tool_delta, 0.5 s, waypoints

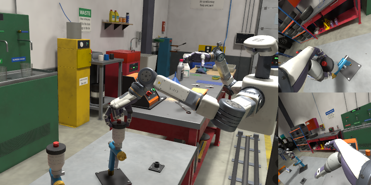R 350 184 1631, -46 43 -78, -88 -31 35, 96, tips 15 -12 123, 21 106 124, 4 106 125, -13 107 122, -28 104 102. L -62 375 1002, -1 100 0, 99 1 12, 52, tips 15 -13 124, 24 -80 125, 6 -79 125, -10 -43 56, -22 -42 51. Base. Camera 654, 1 24 97, 100 -5 0

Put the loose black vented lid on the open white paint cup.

R500500500 L501500503499501589486t503476496i499512498m500511497r500500500l500500500 B500500500
